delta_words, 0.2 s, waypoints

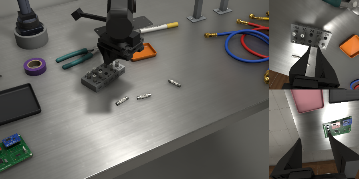R -390 491 435, -1 100 4, 84 -2 54, 75. L -64 547 744, 0 100 0, 62 0 79, 19. Camera 610, 1 66 75, 100 -1 0

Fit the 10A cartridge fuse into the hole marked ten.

R right 0 L right 17 away 22 tipright 1
